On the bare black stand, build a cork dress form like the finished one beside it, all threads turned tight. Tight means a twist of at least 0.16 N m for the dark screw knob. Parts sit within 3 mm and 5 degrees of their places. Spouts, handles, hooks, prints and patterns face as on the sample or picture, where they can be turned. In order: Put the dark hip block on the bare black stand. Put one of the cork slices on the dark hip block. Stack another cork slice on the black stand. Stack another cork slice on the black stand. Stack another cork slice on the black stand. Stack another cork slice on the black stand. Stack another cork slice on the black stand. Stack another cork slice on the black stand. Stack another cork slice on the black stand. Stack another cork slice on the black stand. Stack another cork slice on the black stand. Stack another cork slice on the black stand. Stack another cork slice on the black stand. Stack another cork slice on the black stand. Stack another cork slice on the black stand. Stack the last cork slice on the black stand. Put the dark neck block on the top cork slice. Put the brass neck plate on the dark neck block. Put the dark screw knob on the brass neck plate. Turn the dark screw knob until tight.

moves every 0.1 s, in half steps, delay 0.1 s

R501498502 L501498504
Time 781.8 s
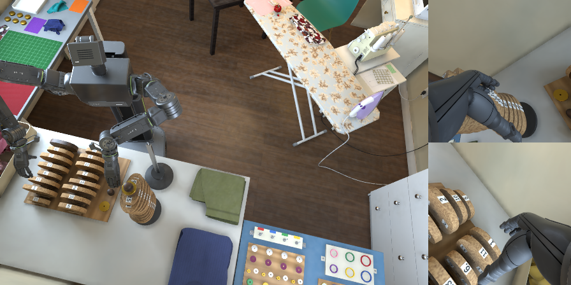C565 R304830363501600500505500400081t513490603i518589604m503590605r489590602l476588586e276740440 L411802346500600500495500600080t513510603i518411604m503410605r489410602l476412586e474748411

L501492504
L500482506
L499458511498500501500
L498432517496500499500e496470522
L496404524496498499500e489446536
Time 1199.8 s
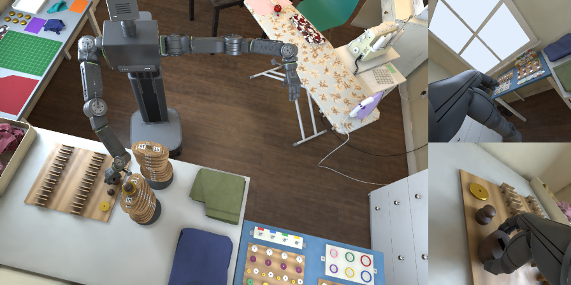C565 R390884366500600500417500444047t513508604i520568605m505569605r492535547l482535542e375798433 L616770452506595470480530593080t513510603i518411604m503410605r489410602l476412586e546758516

R500462508500494500500
R502440516500488500500
R505414528500476500500
R509392541499466498500
R512378551501458498500
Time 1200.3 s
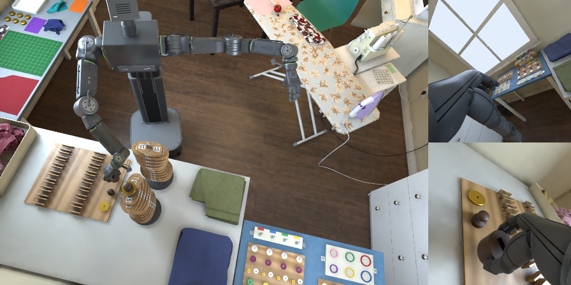C565 R392872369500600499423499436047t514508604i520568605m505569605r491536547l482536542e364784428 L616770452506595470480530593080t513510603i518411604m503410605r489410602l476412586e546758516

R516368558502452499500
R517364562502448499500
R519364561502446499500
R521364561502446499500
R526364557502446499500
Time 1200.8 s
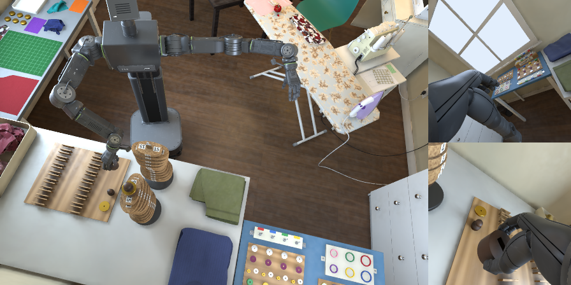C565 R395846380500600499449499414047t514508604i520568605m505569605r491536547l482536542e347762429 L615770452506595470480530593080t513510603i518411604m503410605r489410602l476412586e546758515

R534366555502446499500
R539366553502446499500
R547368549500446500500
R551368548500446500500t500516498m500492499
R554370545500446500500
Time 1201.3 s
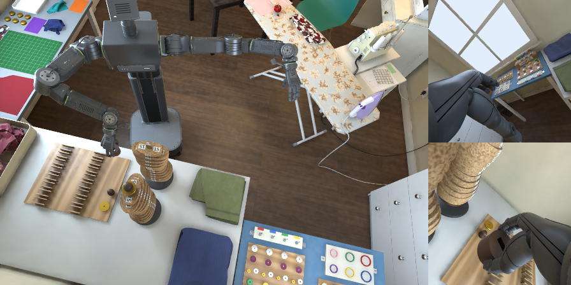C565 R402822389500600499480499402047t514508604i520568605m505569605r491536547l482536542e340748433 L615770452506595470480530593080t513510603i518411604m503410605r489410602l476412586e546758515

R554370545502446499500e488432532
R559370542502450499500
R564372538500454500500
R575376531500462500500
R583382523500470500500
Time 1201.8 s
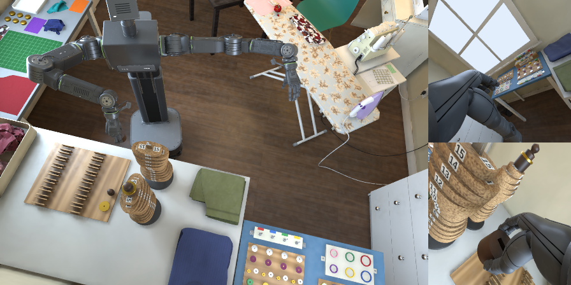C565 R414797397500600500514500401047t513508604i520568605m506569605r491536547l482536542e338735439 L615770452506595470480530593080t513510603i518411604m503410605r489410602l476412586e546758515

R589388515500478500500
R596390511500482500500
R598392510499484498500
R600392510499486498500e591452515
R598394510499486498500e598448523
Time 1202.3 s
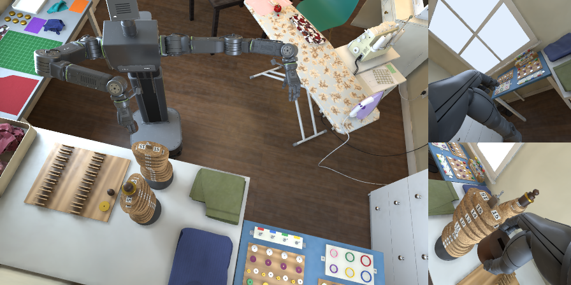C565 R433775399500600500529500404047t513508604i520568605m506569605r491536547l482536542e349726441 L616770452506595470480530593080t513510603i518411604m503410605r489410602l476412586e546758515

R598394509499486498500e600454525
R593398508499488498500
R585408508499488498500e593476520
R566428507e577478525
R545448506499492498500e558482522
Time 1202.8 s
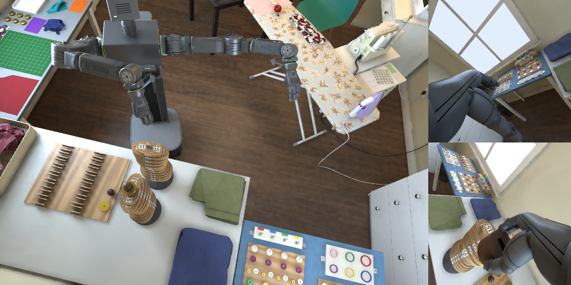C565 R452755401500600500537500407047t513508604i520568605m506569605r491536547l482536542e368718445 L616770452506595470480530593080t513510603i518411604m503410605r489410602l476412586e546758516

R524468504
hold
hold
hold
hold
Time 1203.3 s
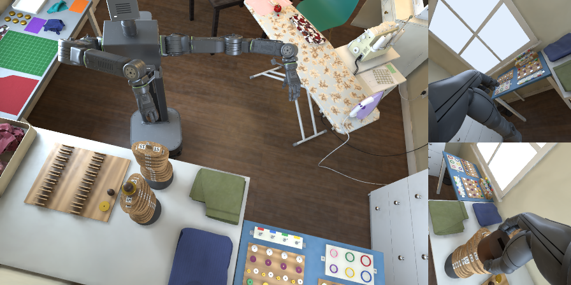C565 R457750401500600500539500408047t513508604i520568605m506569605r491536547l482536542e375716448 L615770452506595470480530593080t513510603i518411604m503410605r489410602l476412586e546758516

hold
R495502491
R491508474498502501500
R485516444
R482524418501504502500
R479530400
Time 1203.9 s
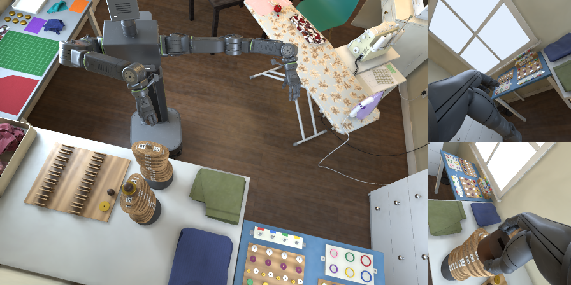C565 R456751395500600500539500408047t513508604i520568605m506569605r491536547l482536542e375717446 L616770452506595470480530593080t513510603i518411604m503410605r489410602l476412586e546758516

R478532396
R480528412498502501500
R483520436
R486510464
R492504486
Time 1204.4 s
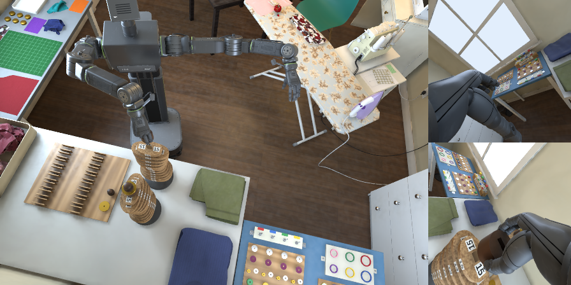C565 R453757377499600500537501407047t513508604i520568605m506569605r491536547l482536542e380726440 L616770452506595470480530593080t513510603i518411604m503410605r489410602l476412586e546758516

hold
hold
hold
R497502503500502500500
R497508503
R497514503
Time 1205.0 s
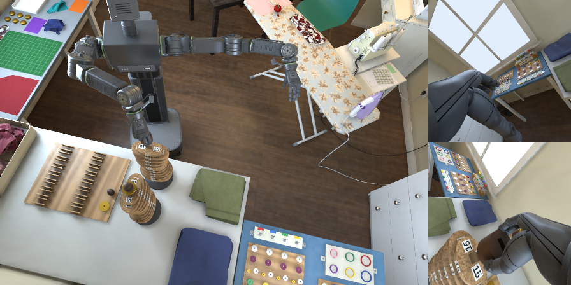C565 R453758376499600500537500407047t513508604i520568605m506569605r491536547l482536542e381727440 L616770452506595470480530593080t513510603i518411604m503410605r489410602l476412586e546758516

R497520503500502500500
R496526501
R496532501500502500500
R496538501
R497542503
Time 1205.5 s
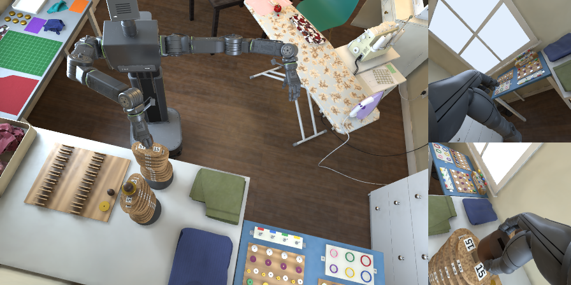C565 R453763376499600500536500407047t513508604i520568605m506569605r491536547l482536542e380728439 L616770452506595470480530593080t513510603i518411604m503410605r489410602l476412586e546758516

R497544503
R495544504
R497544503
R497544503
R497538503
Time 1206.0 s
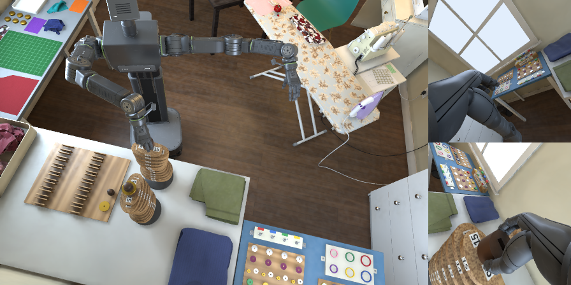C565 R452772376499600500536500407047t513508604i520568605m506569605r491536547l482536542e378731437 L616770452506595470480530593080t513510603i518411604m503410605r489410602l476412586e546758516

R497532503
R497524503
R497516503
hold
hold
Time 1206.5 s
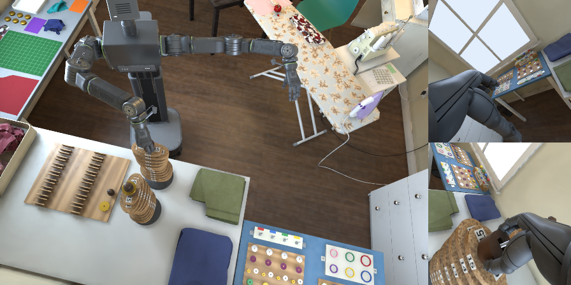C565 R453778376499600500536500407047t513508604i521568605m506569605r491536547l482536542e377733436 L616770452506595470480530593080t513510603i518411604m503410605r489410602l476412586e546758516

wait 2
Rt501508500i499496500m500496500
Rt500499500i500499500m500499500
Ri500501500m500501500
Rt500499500i500502500m500502500
Rt500499500i500503500m500503500
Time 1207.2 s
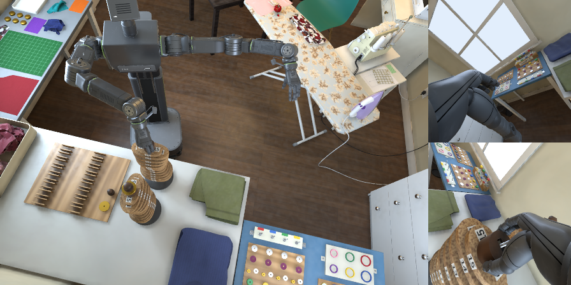C565 R453778376499600500536500407051t513506604i521569605m506570606r491536547l482536542e377733436 L616770452506595470480530593080t513510603i518411604m503410605r489410602l476412586e546758516

Rt500498500i500503500m500503500
Rt500497500i500505500m500503500r500499503l500499503
Rt500498500
R496500501r500499506l501498505
Rr500500504l500499502
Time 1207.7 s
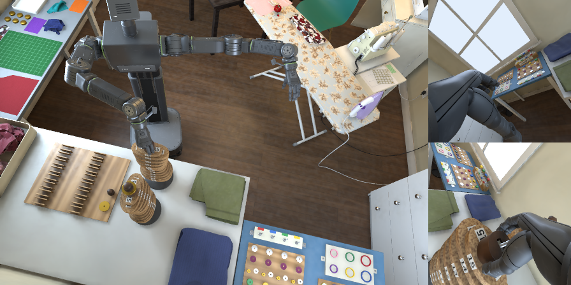C565 R453778376499600500536500407058t513503605i521574605m506574606r491535550l481534545e377733436 L616770452506595470480530593080t513510603i518411604m503410605r489410602l476412586e546758516

R497496503t500501500r500500502l501498503
R497486503r500500502e510492506
R497468503l501499502
R497448503r500500502l500500501
R497434503
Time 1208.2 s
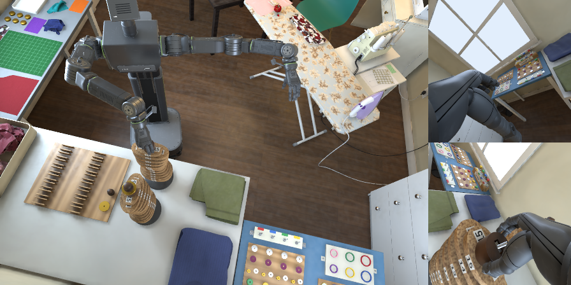C565 R452775376499600500536500407058t513504605i520575605m506574606r491534554l482532549e377732436 L616770452506595470480530593080t513510603i518411604m503410605r489410602l476412586e546758516

R497430503l500501501
R497442505r500499501
hold
R497482503
hold
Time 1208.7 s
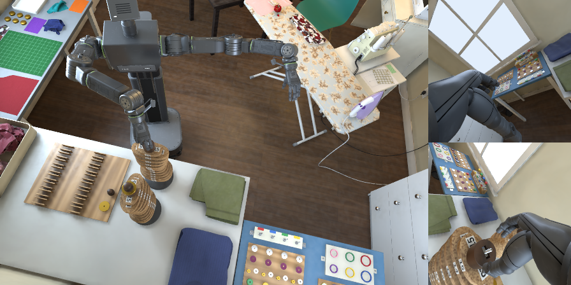C565 R453765376499600500536500407058t513504605i520575605m506574606r491533556l482533550e379729439 L616770452506595470480530593080t513510603i518411604m503410605r489410602l476412586e546758516

hold
hold
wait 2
R485496504
R469490506
R440480508500502500500
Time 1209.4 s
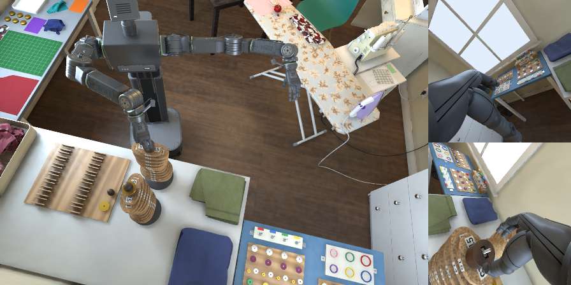C565 R452764376499600500536500407058t513504605i520575605m506574606r491533556l482533550e379728439 L616770452506595470480530593080t513510603i518411604m503410605r489410602l476412586e546758516

R416472512
R398466513
R394466514502502499500
R410470512
R434478510
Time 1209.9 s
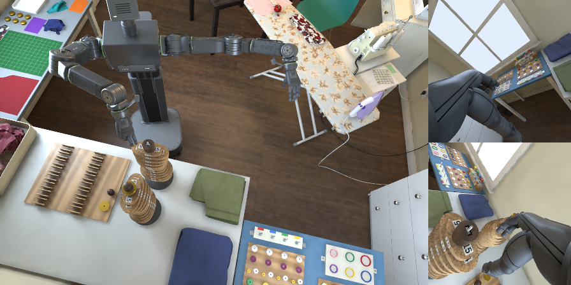C565 R435759378499600500534500406058t513504605i520575605m506574606r491533556l482533550e364724440 L615770452506595470480530593080t513510603i518411604m503410605r489410602l476412586e546758516

R462488506
R481494505
hold
hold
hold
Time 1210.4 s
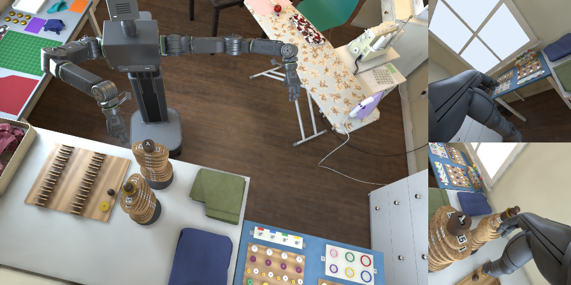C565 R429757378499600500534501406058t513504605i520575605m506574606r491533556l482533550e357723441 L616770452506595470480530593080t513510603i518411604m503410605r489410602l476412586e546758515

hold
hold
R496500501
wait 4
B503498500
B512492500
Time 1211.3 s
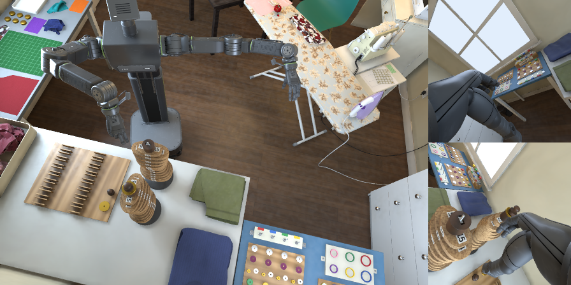C565 R429757378499600501534501406058t513504605i520575605m506574606r491533556l482533550e357723441 L615770452506595470480530593080t513510603i518411604m503410605r489410602l476412586e546758516

B525484500
B537476501
B544471501
B548469500
B547470500
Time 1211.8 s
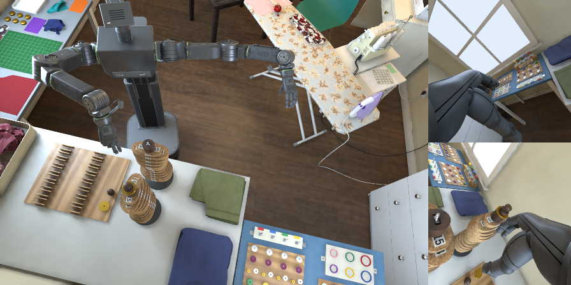C565 R422756364499600500534501406058t513504605i520575605m506574606r491533556l482533550e349724426 L609770438506595470479531593080t513510603i518411604m503410605r489410602l476412586e539759501

B541473500
R504494515498500501500 B531479501
R502492516 B518488500
hold
hold
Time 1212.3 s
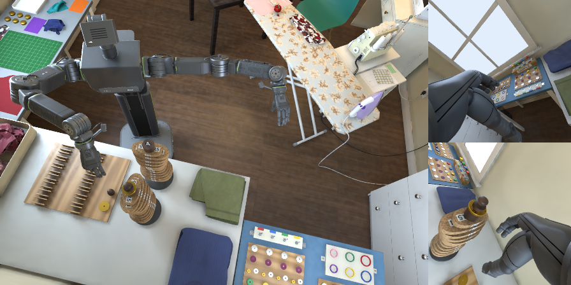C565 R411757342499600501534501406058t513504605i520575605m506574606r491533556l482533550e340723406 L598770416507595471479530593080t513510603i518411604m503410605r489410602l476412586e529759481

hold
hold
hold
hold
hold
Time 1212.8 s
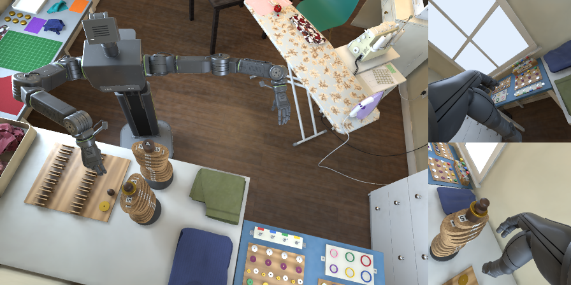C565 R412756344499600500534500406058t513504605i520575605m506574606r491533556l482533550e340723406 L599770418506595470479530593080t513510603i518411604m503410605r489410602l476412586e529758481

hold
hold
hold
hold
hold
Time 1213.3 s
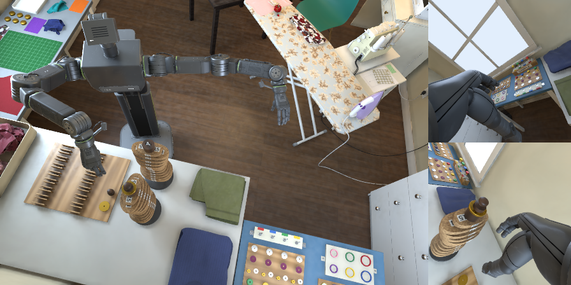C565 R412756343499600500534500406058t513504605i520575605m506574606r491533556l482533550e340723406 L599770417506595470479530593080t513510603i518411604m503410605r489410602l476412586e529758481

hold
R492512502t500498500i499501500m500502500
R490528501t500494500i499506500m500506500
R482558496
R475586490
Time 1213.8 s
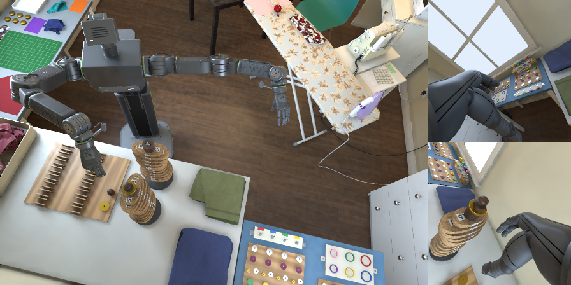C565 R411758343499600500534500406062t513502605i520577606m506577606r491533556l482533550e339724406 L599770417506595470479530593080t513510603i518411604m503410605r489410602l476412586e529758481

R465612487
R460626484
R458636484e468548480
R459638486500502500500
R459640488
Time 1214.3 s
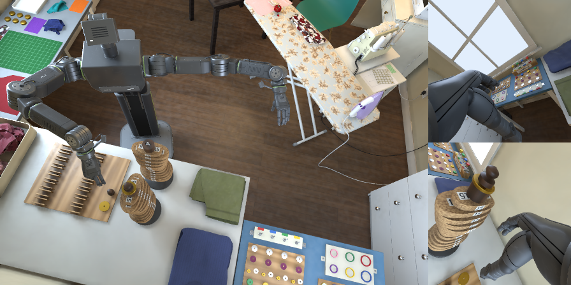C565 R406779340499600500534500406070t513498604i520581605m506580606r491533556l482533550e332732402 L598770417506595470480530593080t513510603i518411604m503410605r489410602l476412586e529758481

R459638486
R458640484
R458640484
R458640484e493564481
R459638486499500498500
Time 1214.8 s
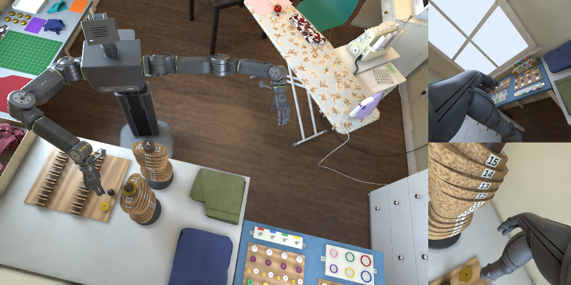C565 R398808336499600500533501406070t513498604i520581605m506580606r491533556l482533550e328743398 L599770417506595470479530593080t513510603i518411604m503410605r489410602l476412586e529758481

R458638484
R458640484e494586485
R458640484e492602488
R458640484498502501500e499602490
R458640484e507598494
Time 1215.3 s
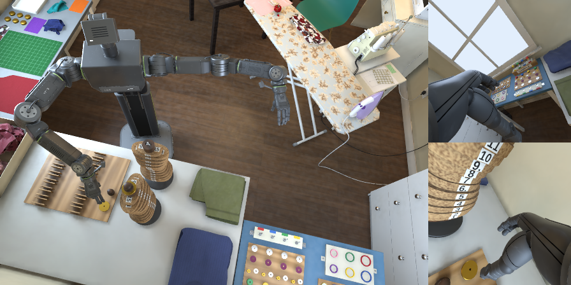C565 R391836333500600501533501406070t513498604i520581605m506580606r491533556l482533550e326759395 L599770417506595470479530593080t513510603i518411604m503410605r489410602l476412586e529758481

R458638484e517592495
R461630486
R463618487
R471594491
R479568493
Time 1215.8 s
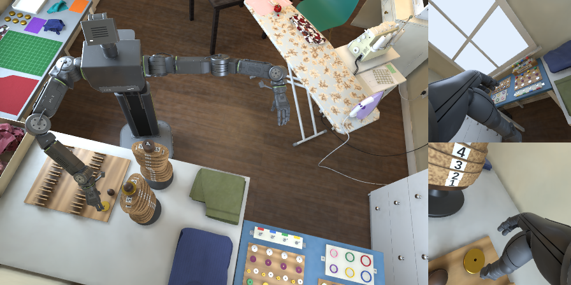C565 R383863329500600500533501405070t513498604i520581605m506580606r491533556l482533550e329777394 L599770417506595470479530593080t513510603i518411604m503410605r489410602l476412586e529758481

R486540495
hold
hold
hold
hold
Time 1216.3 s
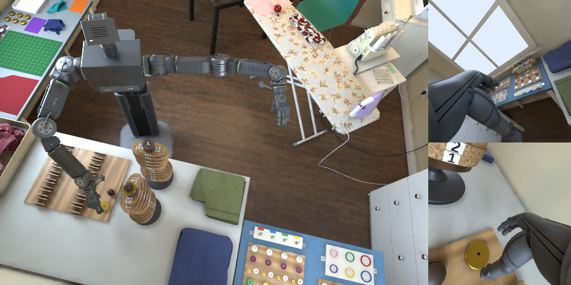C565 R380872328500600500533500405070t513498604i520581605m506580606r491533556l482533550e331783395 L599770417506595470479530593080t513510603i518411604m503410605r489410602l476412586e529758481

hold
hold
R499498502
R501498502
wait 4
R497510503
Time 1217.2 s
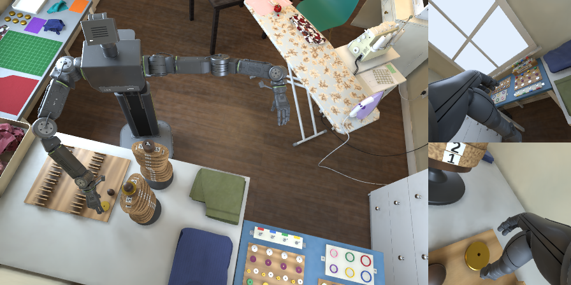C565 R381872328500600500533500405070t513498604i520581605m506580606r491533556l482533550e331783395 L599770417506595470479530593080t513510603i518411604m503410605r489410602l476412586e529758481

R499526504499502498500
R499544504
R499556504
R499560502500500500500
R499556502
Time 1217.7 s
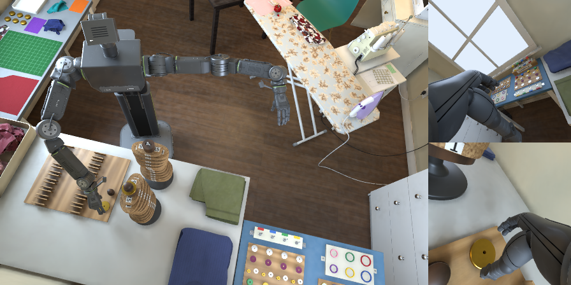C565 R381880328500600500532500405070t513498604i520581605m506580606r491533556l482533550e334790395 L598770417506595470479530593080t513510603i518411604m503410605r489410602l476412586e529758481

R499544502e524542510
R499534502e517538510
R499524502
R499514502
R499508502
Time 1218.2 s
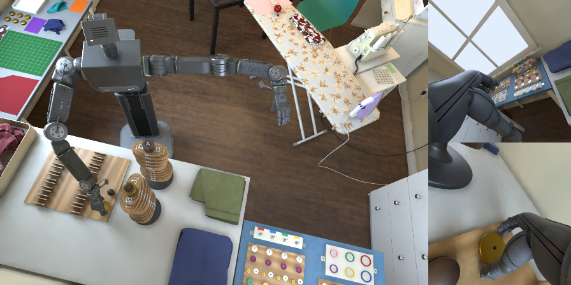C565 R381887328500600500532500405070t513498604i520581605m506580606r491533556l482533550e338796397 L598770417506595470479530593080t513510603i518411604m503410605r489410602l476412586e529758480

hold
hold
Rm499501500
Rm499502500
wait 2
R495502505
Rm500502500
Rm500502500
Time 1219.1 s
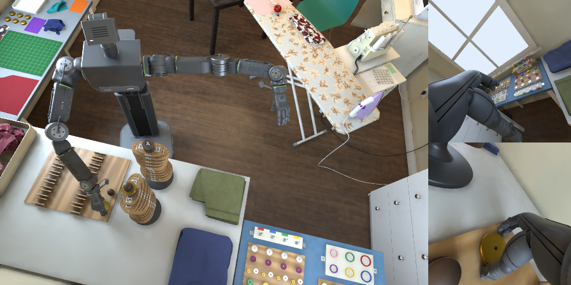C565 R381888328500600499532499405070t513498604i520581605m505580605r491533556l482533550e338797397 L599770417506595470479530593080t513510603i518411604m503410605r489410602l476412586e529758480

Rt500505500i500496500m500495500
R497500503
Rt500505500i500496500
Rt500505500i500496500m500494501
Rt499505500i500495500
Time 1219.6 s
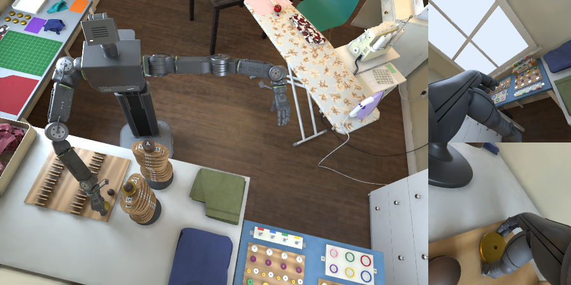C565 R381888328500600500532500405062t513503604i519576605m505577605r491533556l482533550e338797397 L599770417506595470479530593080t513510603i518411604m503410605r489410602l476412586e529758480

Rt499505500i500495500m500495500
Rt500505500i500495500m500495500
Rt500499500i501500500m500495500
Rt500499500i500501500m500495500
Rm500495500
R497500505m500495500
Rt500506500i500498500m500498500r500500499
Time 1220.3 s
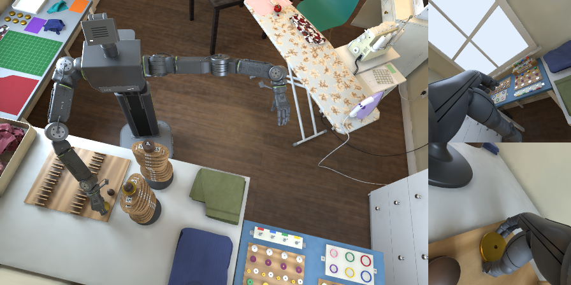C565 R381887328500600500532499405054t512505604i520573605m506571605r491533556l482533550e338796397 L599770417506595470479530593080t513510603i518411604m503410605r489410602l476412586e529758480

Rt501511500i500495500m500497500r500500498l500500498
Rt501516499i500493500m500494499r500500497l501500498
Rt501514499l501500498
Rt500514499i499492500m500491499r500500498l501500498
Rr500500498
Rr500500498l500500498
hold
Rt501514499r500500498l500500498
R499498502
R499494502
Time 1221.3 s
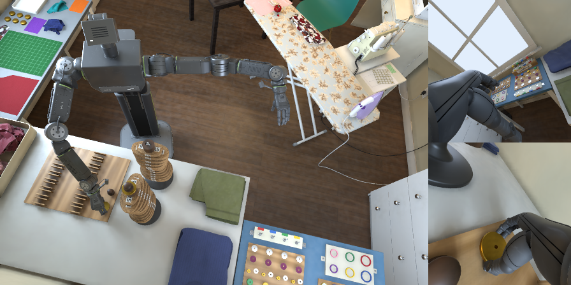C565 R381887328500600500532500405051t513507605i520571606m506571605r492533550l482533545e338796397 L599770417506595470479530593080t513510603i518411604m503410605r489410602l476412586e529758480

R499488504r500501498l500501498
R500468508
R504446514500498500500
R510420522500496500500
R517400533
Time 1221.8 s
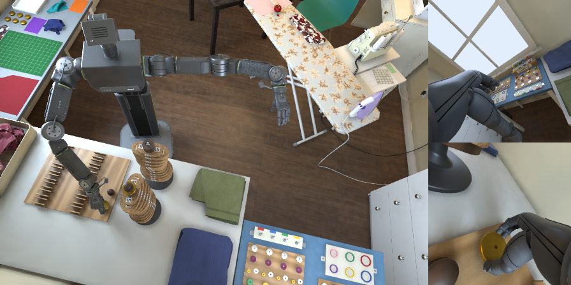C565 R381882329500600500532500405051t513507605i520571606m506571605r492534548l482534543e335794397 L599770417506595470479530593080t513510603i518411604m503410605r489410602l476412586e529758480

R522382542502494499500r500501499l500501500
R528372548502492499500
R528368550502490499500
R529366552
R529366552500492500500t500514499r499501500
